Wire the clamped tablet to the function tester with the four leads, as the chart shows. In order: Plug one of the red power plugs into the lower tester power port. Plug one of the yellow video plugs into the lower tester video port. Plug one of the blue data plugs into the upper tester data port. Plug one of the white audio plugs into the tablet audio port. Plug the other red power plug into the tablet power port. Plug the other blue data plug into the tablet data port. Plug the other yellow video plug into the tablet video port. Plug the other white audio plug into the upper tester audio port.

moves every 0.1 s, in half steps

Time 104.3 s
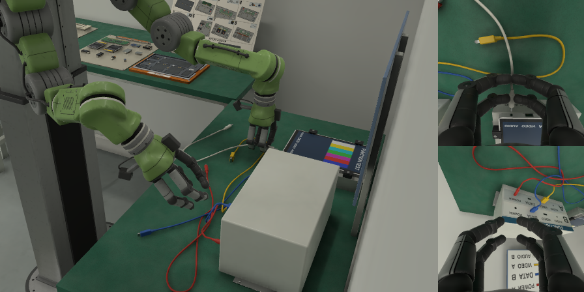C533 R493647433567574498503500600019t518482646i518517646m482518647r482482646e406622493 L536685536501600499541500591000t518506632i518494631m482492630r482512630e469613575

L505498498
L511496497
L511498497
L508502498
L505504498
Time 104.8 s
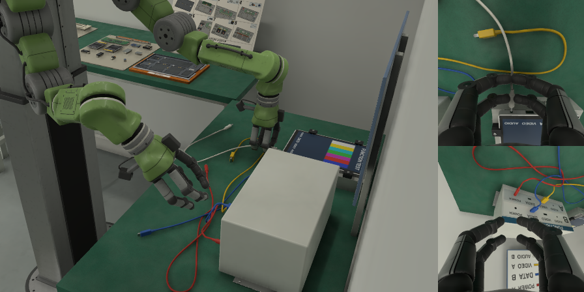C533 R493647433567574498503500600019t518482646i518517646m482518647r482482646e406622493 L538686535501600499541500591000t518506632i518494631m482492630r482512630e471612574

L508500498
L508500498
L506498497
L503496499
hold
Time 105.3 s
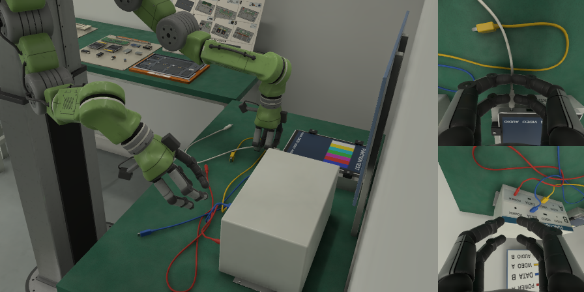C533 R493647433567574498503500600019t518482646i518517646m482518647r482482646e406622493 L540686534501600499541500591000t518506632i518494631m482492630r482512630e473611573

hold
L505496498
L509496496
L513496493
L515496494
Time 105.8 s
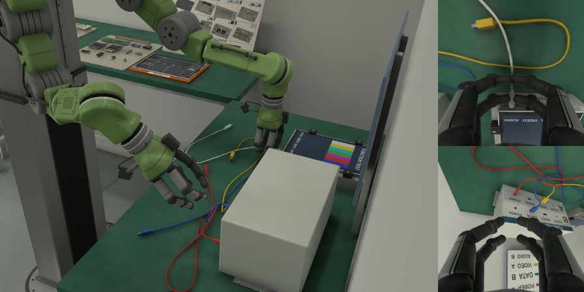C533 R493647433567574498503500600019t518482646i518517646m482518647r482482646e406622493 L541686534501600500541500591000t518506632i518494631m482492630r482512630e475611572

L515496494
L518494492
L518494492
hold
hold
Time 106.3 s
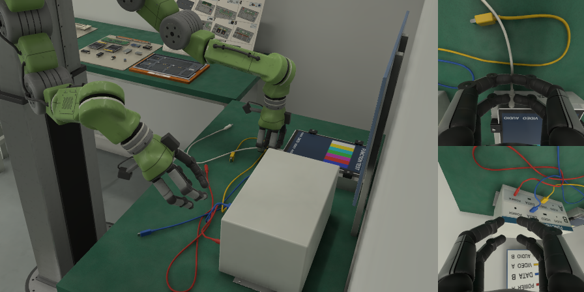C533 R492647433567574498503500600019t518482646i518517646m482518647r482482646e406622493 L543686533501600500541500591000t518506632i518494631m482492630r482512630e476610571

hold
L503496499
L499496502
L494496503
L491496504
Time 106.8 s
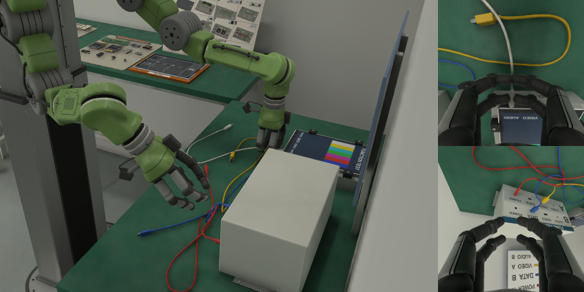C533 R493648432567575498503500600019t518482646i518517646m482518647r482482646e406622493 L543686533501600499541500591000t518506632i518494631m482492630r482512630e475611572

hold
hold
hold
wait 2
L494498503i500531472
L496498503t500485487i500523481m500522483r500477484
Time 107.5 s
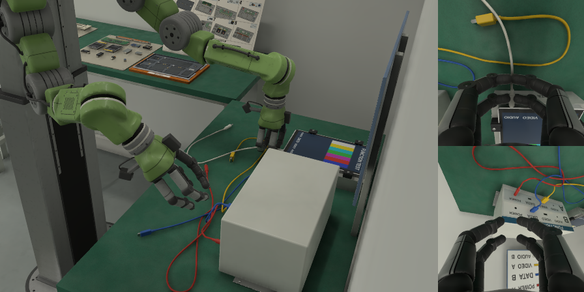C533 R493647433567574498503500600019t518482646i518517646m482518647r482482646e406622493 L542686533501600499541500591000t518506632i518494631m482492630r482512630e475610572

R496498503 Lt500499495i500505493m500505494r500492494
L496498503t500510499i500491499m500492500r500504500
Lt500511499i500488499m500490500r500506500
Lt500511501i500486501m500489501r500507501
Lt500505501i500493501m500494501r500504501
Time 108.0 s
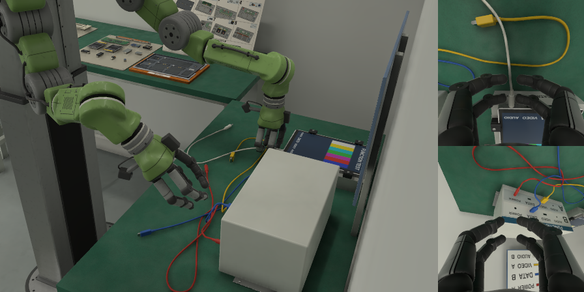C533 R493647433567574498503500600019t518482646i518517646m482518647r482482646e406622493 L542685533501600499541500591017t518517630i518484630m482484630r482516630e475610572

Lt500501500m500499500r500501500
L499496502t500499500i500501500
L490472506
L477444508500498500500
L461428504500484500500
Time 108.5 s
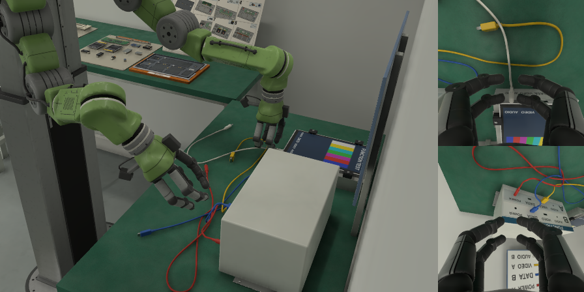C533 R493648433567574498503500600019t518482646i518517646m482518647r482482646e406622493 L540679534502600499541500591019t518518631i518482630m482483630r482518631e472610573

L449428497500466500500i500499500m500499500
Re501498498 L444452486501450503500e469494503
L445478475501438503500
L447492471501432503500
L447494471499432502500t500501500
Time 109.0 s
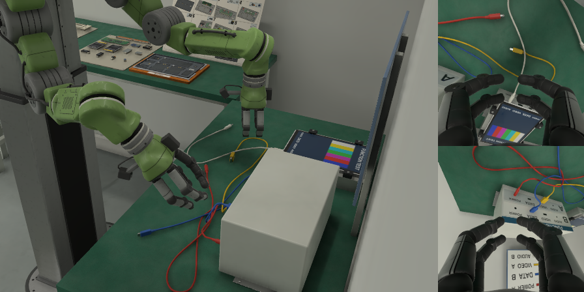C533 R492647433567574498503500600019t518482646i518517646m482518647r482482646e406622493 L528669530502600500500500600020t518517631i518482630m482482630r482518631e463608575

L447492471499432502500
L445494472498432504500
L444500474498432504500
L445508475499432502500
L444522474499432502500
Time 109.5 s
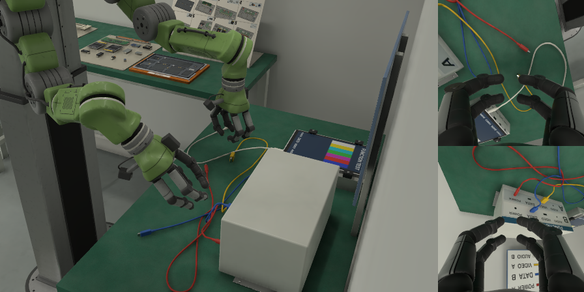C533 R493647433567574498503500600019t518482646i518517646m482518647r482482646e406622493 L511668521501600501434500575021t518518631i518482630m482482630r482518631e456606575

L444536474499434502500
L443552476499436502500
L445562479497440501500
L456554485498452499500
L468536492498466499500
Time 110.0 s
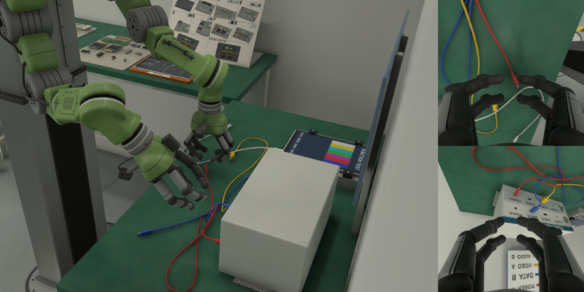C533 R493647433567574498503500600019t518482646i518517646m482518647r482482646e406622493 L497682515500600501404500528021t518518631i518482630m482482630r482518631e451608576

L482518495497482501500
hold
hold
L501498503500500500500
hold
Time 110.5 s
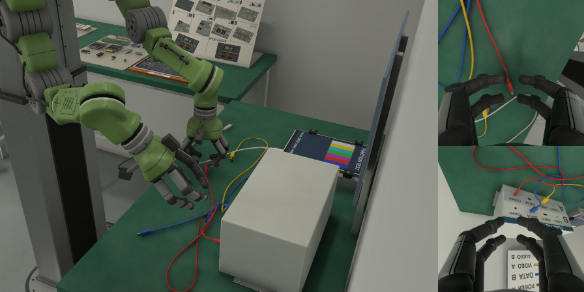C533 R493647433567574498503500600019t518482646i518517646m482518647r482482646e406622493 L495685514500600500402500520021t518518631i518482630m482482630r482518631e451609576

hold
hold
L501508503500488500500
L505518503498474499500
L508524502498466499500
L508526502500466500500
